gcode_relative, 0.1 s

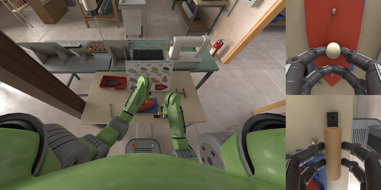R 353 -176 80, -1 0 -100, -100 -1 1, 27, tips 18 -22 147, 18 22 147, -18 21 147, -18 -22 147. L 458 -12 96, -1 0 -100, 100 3 -1, 20, tips 19 17 146, 18 -18 146, -18 -5 141, -18 4 141. Base. Head 0 60. Camera 98 -1 827, 50 0 -87, 0 -100 0

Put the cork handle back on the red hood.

T1 G91 G1 X0.0 Y0.0 Z0.0 A0.0 B0.0 C0.0 S8.9
T1 M100 (thumb) 0.0 9.6 -3.6
T1 M100 (index) 0.0 -12.7 -5.6
T1 M100 (middle) 0.0 -12.6 -5.9
T1 M100 (ring) 0.0 12.6 -5.5
T2 G91 G1 X0.0 Y0.0 Z0.0 A0.0 B0.0 C0.0 S5.0
